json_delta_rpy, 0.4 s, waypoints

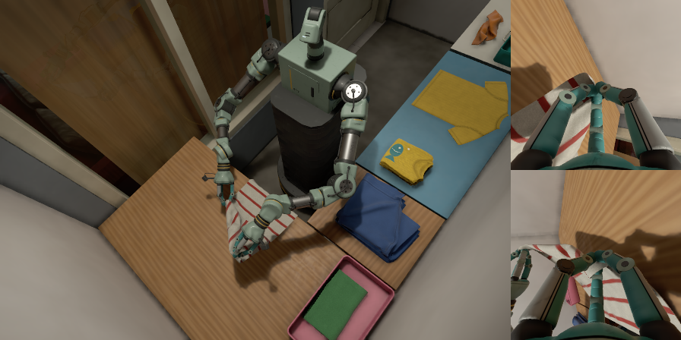R 674 -13 876, 66 54 -52, -60 -2 -80, 0, tips 0 -6 148, 7 1 147, -7 7 149. L 804 239 1004, 91 -5 -41, 41 9 91, 0, tips 0 7 148, 1 -3 146, -8 -3 149. Base. Camera 809 612 2204, -23 -42 -88, -68 72 -16

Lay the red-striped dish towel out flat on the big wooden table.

{"right": {"position": {"x": 0.9, "y": -0.2, "z": -0.9}, "rotation": {"roll": 0.0, "pitch": 0.3, "yaw": 0.0}, "grip": 0.32, "thumb": {"thumb_x": 0.0, "thumb_y": 30.5, "thumb_z": -21.9}, "index": {"index_x": -34.6, "index_y": -16.4, "index_z": -32.0}, "middle": {"middle_x": 37.3, "middle_y": -24.1, "middle_z": -35.5}}, "left": {"position": {"x": 3.2, "y": -0.6, "z": -3.8}, "rotation": {"roll": 0.0, "pitch": -0.1, "yaw": 0.0}, "grip": 0.32, "thumb": {"thumb_x": 0.0, "thumb_y": -30.6, "thumb_z": -21.7}, "index": {"index_x": -30.5, "index_y": 20.3, "index_z": -30.6}, "middle": {"middle_x": 37.8, "middle_y": 19.7, "middle_z": -34.8}}}
